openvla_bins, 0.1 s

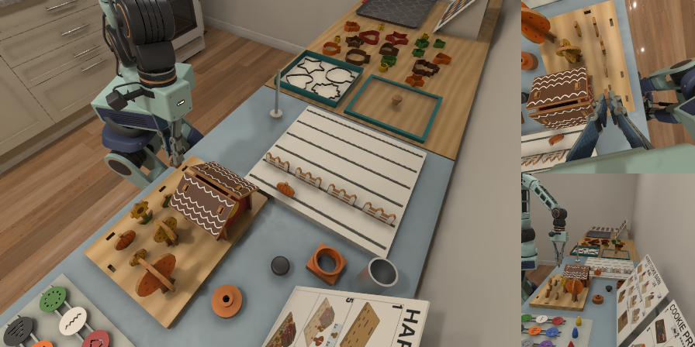R -197 -44 604, -8 70 71, -85 -42 32, 7. Base. Camera 609, 0 -61 -79

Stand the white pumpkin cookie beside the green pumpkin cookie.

127 134 136 128 129 129 13 128 128 128
